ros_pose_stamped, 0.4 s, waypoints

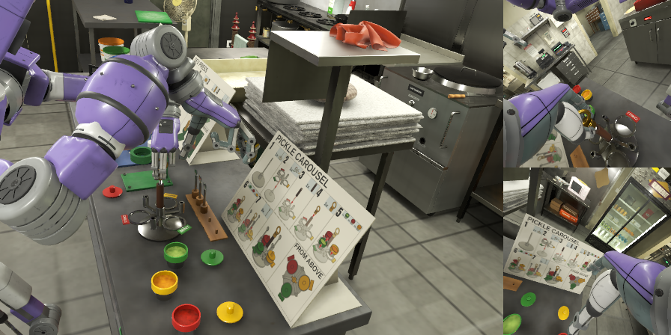R 541 -196 363, 0 0 -100, 100 0 0, 96, tips 15 -12 123, 23 106 124, 6 106 125, -10 40 66. L 434 47 179, 0 -4 -100, 3 100 -4, 14, tips 15 -33 124, 24 -62 125, 6 -61 124, -10 -43 56. Base. Camera 454 -907 748, 19 85 -49, 98 -16 11
right_pose: {position: {x: 0.5406, y: -0.1957, z: 0.3634}, orientation: {x: -0.707, y: -0.708, z: 0.002, w: 0.001}}
right_gripper: {position: 0.0960}
right_thumb: {thumb_x: 0.0150, thumb_y: -0.0123, thumb_z: 0.1230}
right_index: {index_x: 0.0232, index_y: 0.1055, index_z: 0.1243}
right_middle: {middle_x: 0.0061, middle_y: 0.1063, middle_z: 0.1253}
right_ring: {ring_x: -0.0100, ring_y: 0.0403, ring_z: 0.0661}
left_pose: {position: {x: 0.4342, y: 0.0475, z: 0.1789}, orientation: {x: 0.016, y: 1.000, z: -0.019, w: 0.002}}
left_gripper: {position: 0.0140}
left_thumb: {thumb_x: 0.0147, thumb_y: -0.0325, thumb_z: 0.1236}
left_index: {index_x: 0.0237, index_y: -0.0620, index_z: 0.1251}
left_middle: {middle_x: 0.0064, middle_y: -0.0610, middle_z: 0.1243}
left_ring: {ring_x: -0.0103, ring_y: -0.0429, ring_z: 0.0558}
base: {forward: 0.0000, left: 0.0000, turn_left: 0.000}

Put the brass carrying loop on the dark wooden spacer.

right_pose: {position: {x: 0.5406, y: -0.1958, z: 0.3634}, orientation: {x: -0.707, y: -0.708, z: 0.002, w: 0.001}}
right_thumb: {thumb_x: 0.0149, thumb_y: -0.0120, thumb_z: 0.1231}
right_index: {index_x: 0.0226, index_y: 0.1056, index_z: 0.1242}
right_middle: {middle_x: 0.0054, middle_y: 0.1063, middle_z: 0.1253}
right_ring: {ring_x: -0.0101, ring_y: 0.0402, ring_z: 0.0663}
left_pose: {position: {x: 0.4342, y: 0.0474, z: 0.1673}, orientation: {x: 0.016, y: 1.000, z: -0.018, w: 0.002}}
left_gripper: {position: 0.0000}
left_thumb: {thumb_x: 0.0152, thumb_y: -0.0425, thumb_z: 0.1206}
left_index: {index_x: 0.0225, index_y: -0.0561, index_z: 0.1235}
left_middle: {middle_x: 0.0060, middle_y: -0.0572, middle_z: 0.1230}
left_ring: {ring_x: -0.0103, ring_y: -0.0429, ring_z: 0.0557}
base: {forward: -0.0001, left: -0.0002, turn_left: 0.000}
